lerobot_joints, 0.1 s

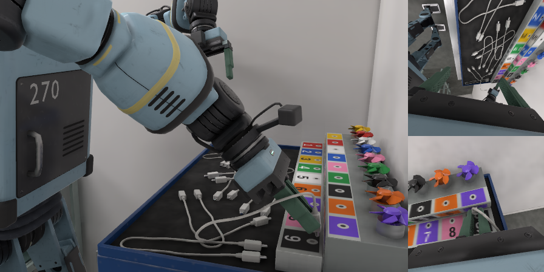R joints 112 33 -126 97 -132 51 -87, 604 -206 65, 69 -5 -72, -6 -100 0, 11. L joints 124 69 -102 128 -68 65 -46, 359 209 216, 19 -48 -86, 95 -15 29, 110. Torso joints 518. Base. Camera 575 -730 310, -22 94 -24, 97 23 0
{"right_j1.pos": 112.3, "right_j2.pos": 32.6, "right_j3.pos": -126.5, "right_j4.pos": 97.5, "right_j5.pos": -132.2, "right_j6.pos": 50.5, "right_j7.pos": -87.2, "right_grip.pos": 10, "left_j1.pos": 124.0, "left_j2.pos": 69.4, "left_j3.pos": -101.6, "left_j4.pos": 128.0, "left_j5.pos": -68.4, "left_j6.pos": 64.8, "left_j7.pos": -45.5, "left_grip.pos": 100, "t1.pos": 518.4, "forward.pos": 0.0, "left.pos": 0.0, "turn_left.pos": 0.0}

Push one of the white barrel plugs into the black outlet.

{"right_j1.pos": 112.1, "right_j2.pos": 32.5, "right_j3.pos": -126.4, "right_j4.pos": 97.3, "right_j5.pos": -132.3, "right_j6.pos": 50.5, "right_j7.pos": -87.2, "right_grip.pos": 0, "left_j1.pos": 124.0, "left_j2.pos": 69.4, "left_j3.pos": -101.6, "left_j4.pos": 128.0, "left_j5.pos": -68.4, "left_j6.pos": 64.8, "left_j7.pos": -45.6, "left_grip.pos": 100, "t1.pos": 518.5, "forward.pos": 0.0, "left.pos": 0.1, "turn_left.pos": 0.0}
